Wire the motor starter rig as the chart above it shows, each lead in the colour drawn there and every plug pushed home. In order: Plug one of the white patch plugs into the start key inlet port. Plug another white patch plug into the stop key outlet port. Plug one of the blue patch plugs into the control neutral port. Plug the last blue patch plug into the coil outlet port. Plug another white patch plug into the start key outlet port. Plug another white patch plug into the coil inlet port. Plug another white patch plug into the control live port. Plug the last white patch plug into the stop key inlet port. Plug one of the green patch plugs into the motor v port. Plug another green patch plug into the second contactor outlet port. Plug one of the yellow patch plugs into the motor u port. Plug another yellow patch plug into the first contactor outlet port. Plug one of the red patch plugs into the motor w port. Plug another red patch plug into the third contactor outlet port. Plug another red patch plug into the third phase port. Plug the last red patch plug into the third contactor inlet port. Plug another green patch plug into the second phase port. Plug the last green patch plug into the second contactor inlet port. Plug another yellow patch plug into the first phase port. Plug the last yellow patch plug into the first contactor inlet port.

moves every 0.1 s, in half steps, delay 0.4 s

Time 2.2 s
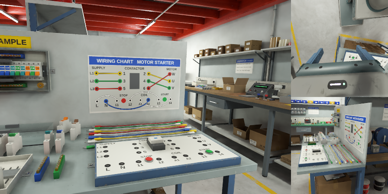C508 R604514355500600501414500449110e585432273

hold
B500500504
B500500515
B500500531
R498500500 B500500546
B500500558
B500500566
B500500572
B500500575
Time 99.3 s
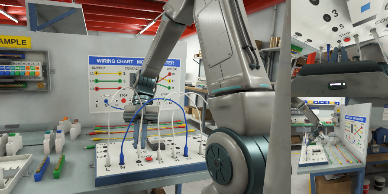C508 R494561375495582443600500490010e531453354

R500506498
R500508500
R500510500
hold
hold
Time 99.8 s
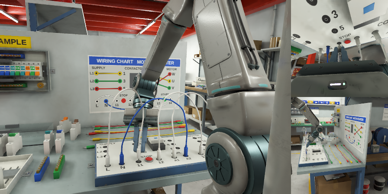C508 R494563374494582444599501490010e531453355

hold
R500502500502500500510
R500502500500500500509
R500500500500500500500
hold
R500496498
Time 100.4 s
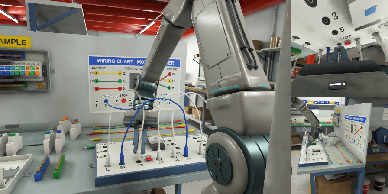C508 R494565374494582443600501490010e530454356

R499484492502500500500
R500474486
R500472484504500499500
R500478488
R499488494
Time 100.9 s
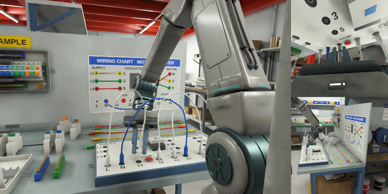C508 R494564374494582444600501490019e530454356

hold
hold
hold
hold
hold
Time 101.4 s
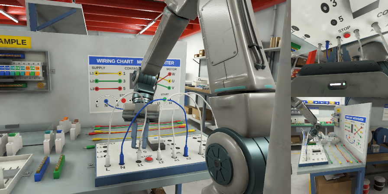C508 R493559371494584446600501490019e532451349

hold
R500498500500500500489
hold
hold
hold
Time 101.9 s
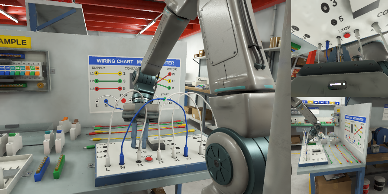C508 R493559371494584445600500490019e532451349

R500502500
R500510502
R500518502
R500518502
R500514500
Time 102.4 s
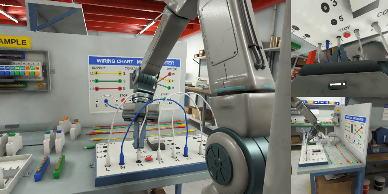C508 R493559371494584445600500490007e532451349

R500514500
R500516500
hold
hold
R500502502
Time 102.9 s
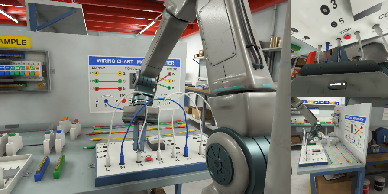C508 R493561371494583445600501490008e531452351

R500496502
hold
R500496500502500500500
R500498500
hold
R500500500500500500521
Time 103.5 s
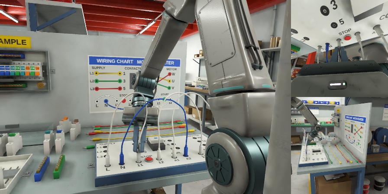C508 R493562371494583445600500490008e531452351

hold
hold
hold
R500498502
R501490506
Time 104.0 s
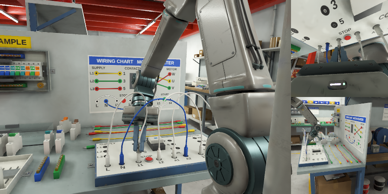C508 R493561371494584446600500490011e532451351

R502480514
R501468522
R502458528
R503452532
R504450536
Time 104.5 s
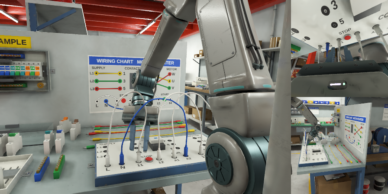C508 R493560372494584446600500490028e532451350

R510458549508504499500
R520470562516510498500
R528480575522514497500
R533488584527518494500
R537496595533520493500
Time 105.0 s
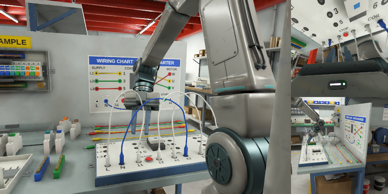C508 R494549379494584446599500490028e533451348

R542502601539522490500
R545508606541524488500
R547510610542526485500
R550516612544528481500
R550518614545530479500
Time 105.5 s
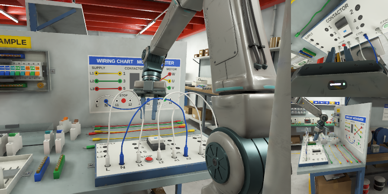C508 R501544400492594466597500477028e535450347

R550520616545530475500
R552522615544528473500
R550526614542528471500
R549526610540528470500
R547526608538528468500
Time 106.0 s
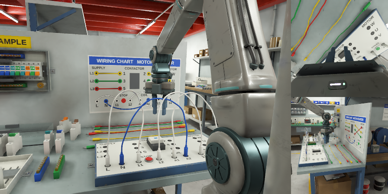C508 R514547429503600505588500453028e535451350

R547528604535526466500
R546530600531526467500
R543528593527524467500
R539528583524522470500
R536528573520518473500
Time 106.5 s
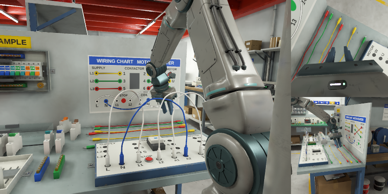C508 R528553458533588535573500431028e526458364

R532528562517516477500
R526526549513512482500
R519524529506506489500
R512520512
R507512503
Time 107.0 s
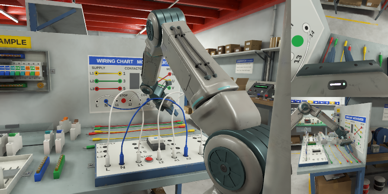C508 R539560482562566542556500417028e511476383

hold
hold
hold
R509510505
R516520510
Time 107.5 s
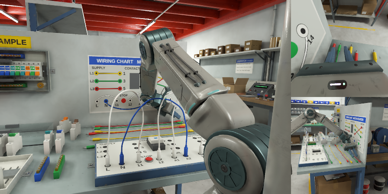C508 R543565489570558542552500414028e506486390

R522530511
R520532509
R513530508
R507524505
R502514502
R502514500500498500500
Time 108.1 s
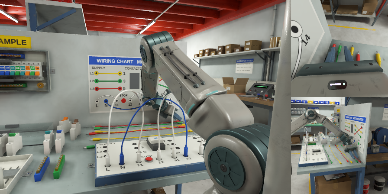C508 R546569491570558542552500414028e507488392

hold
hold
hold
hold
hold
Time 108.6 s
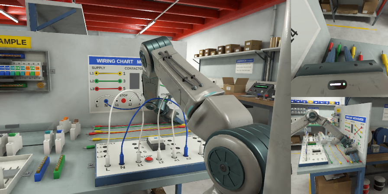C508 R548573492570557543552500415028e507491394

R500508500498500500472
hold
R502508500
hold
R504500497
R503488495
